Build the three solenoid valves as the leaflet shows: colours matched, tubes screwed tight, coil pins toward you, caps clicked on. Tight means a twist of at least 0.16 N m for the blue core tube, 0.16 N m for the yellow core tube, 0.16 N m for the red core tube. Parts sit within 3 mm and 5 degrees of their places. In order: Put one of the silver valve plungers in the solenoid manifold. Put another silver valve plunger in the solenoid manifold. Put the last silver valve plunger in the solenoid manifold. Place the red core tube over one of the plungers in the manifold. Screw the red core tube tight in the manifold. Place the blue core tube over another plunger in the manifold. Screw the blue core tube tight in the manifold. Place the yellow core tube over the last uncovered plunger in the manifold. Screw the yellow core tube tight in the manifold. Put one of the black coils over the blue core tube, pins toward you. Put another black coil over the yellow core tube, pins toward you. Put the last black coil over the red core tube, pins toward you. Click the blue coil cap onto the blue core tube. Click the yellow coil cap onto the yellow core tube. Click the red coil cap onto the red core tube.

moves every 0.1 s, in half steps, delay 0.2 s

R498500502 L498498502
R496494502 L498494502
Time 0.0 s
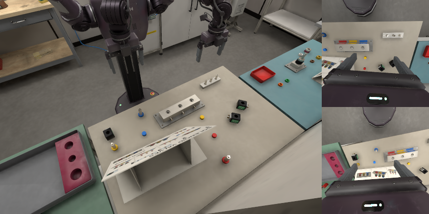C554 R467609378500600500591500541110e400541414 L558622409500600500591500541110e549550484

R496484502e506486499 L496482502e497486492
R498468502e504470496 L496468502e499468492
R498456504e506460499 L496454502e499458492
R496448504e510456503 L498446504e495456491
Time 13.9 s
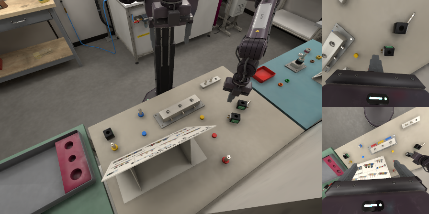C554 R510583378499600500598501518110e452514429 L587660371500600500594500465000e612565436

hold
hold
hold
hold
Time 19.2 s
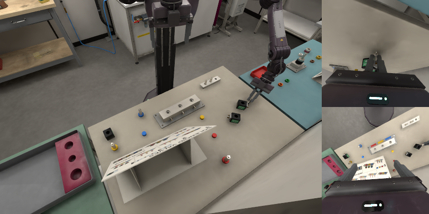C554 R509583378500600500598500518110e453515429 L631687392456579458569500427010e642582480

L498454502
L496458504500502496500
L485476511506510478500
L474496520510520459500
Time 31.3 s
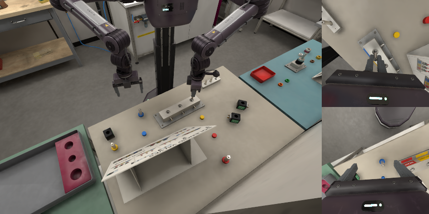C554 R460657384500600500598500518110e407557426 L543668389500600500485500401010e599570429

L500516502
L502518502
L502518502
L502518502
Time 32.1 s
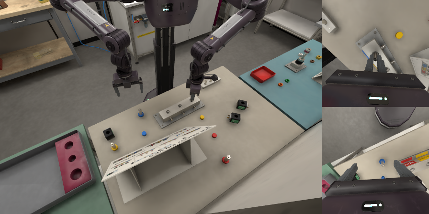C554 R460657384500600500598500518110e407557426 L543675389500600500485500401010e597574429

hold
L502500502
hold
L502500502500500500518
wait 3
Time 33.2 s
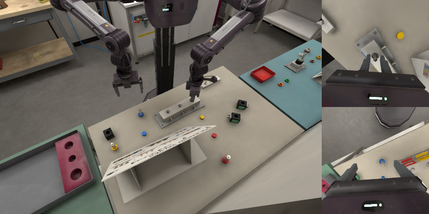C554 R460657384500600500598500518110e407557426 L543677389500600500485500401028e597575429

L502480502
L502460504
L505452509500498500500
L513454515500494500500
L531472537500486500500
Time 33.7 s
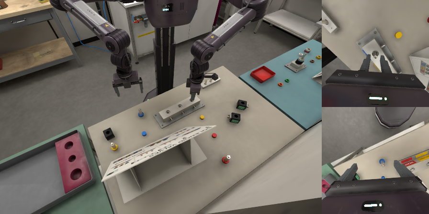C554 R460657384500600500598500518110e407557426 L544670389500600500485500401028e599572429

L550492561500478500500e561492530
L567508579500470500500
L576514590500466500500
R502498504 L577518596500464500500
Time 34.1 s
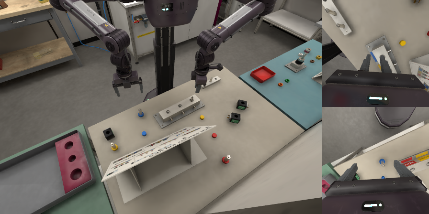C554 R460657384500600500598500518110e407557426 L554667401500600499502499400028e612570437

L575516594500464500500
L574516589502466500500
L568514585502468500500e561504580
L556512570500472500500e545502571
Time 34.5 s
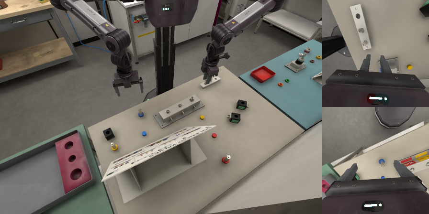C554 R460657384500600500598500518110e407557426 L571671421500600500529500404028e630573454

L541508550500480500500e533500555
L525506533500488500500e519502536
L512502517500494500500
L505500509
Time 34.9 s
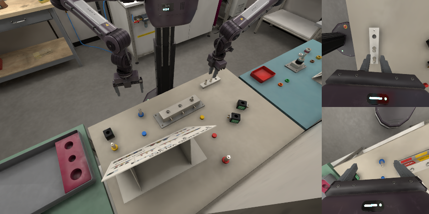C554 R460657384500600500598500518110e407557426 L580673433500600499544499410028e638573467

L504500504
hold
hold
hold
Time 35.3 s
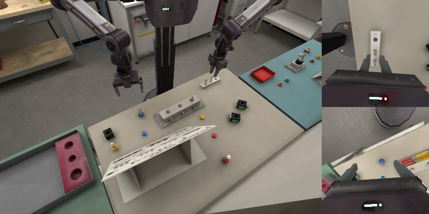C554 R460657384500600500598500518110e407557426 L581673434500600500545500411028e639573469

hold
hold
L496500502
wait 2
L500498502
hold
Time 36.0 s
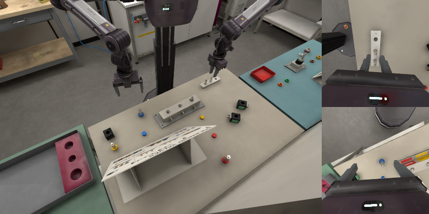C554 R460657384500600500598500518110e407557426 L581673434500600500545500411028e639573468

L500502502
L500516502
L502530502502498500500
L502540502
L500542502
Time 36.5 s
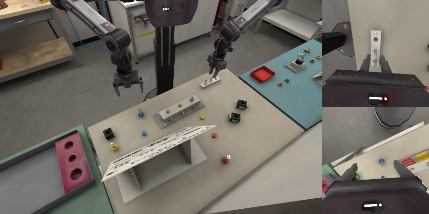C554 R460657384500600500598500518110e407557426 L581677434500600500546500411028e638575467

L500530502
L502516502
L500508502
hold
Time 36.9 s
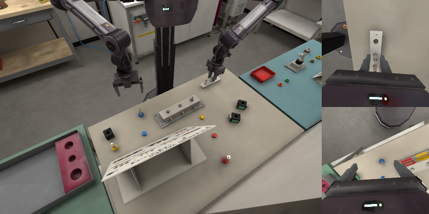C554 R460657384500600500598500518110e407557426 L581684434500600501546501411028e637578466

L500500502
hold
hold
L500498502500500500471
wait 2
L500500502
hold
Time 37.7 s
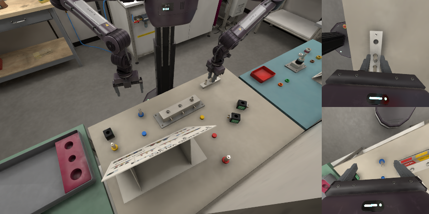C554 R460657384500600500598500518110e407557426 L581684434500600501546501411021e637578466

hold
hold
hold
L500482502498500500500
L500462502
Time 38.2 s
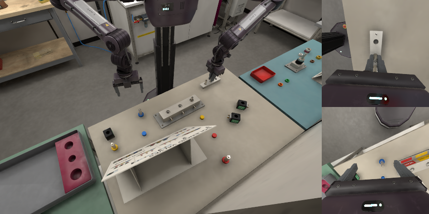C554 R460657384500600500598500518110e407557426 L581684434500600501546501411010e637578466

L494448497
L487442489500496500500e495472485
L470444473500490500500
L452450453500486500500
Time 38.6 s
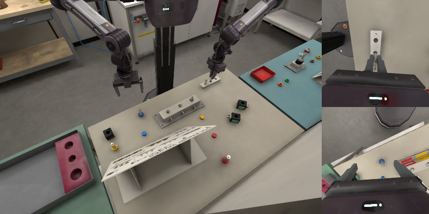C554 R460657384500600500598500518110e407557426 L580676433500600500546500411010e638574466

L436462438500482498500
L423474426500476500500e431480407
L415484420500474500500e417474406
L412488413500474500500e412492415
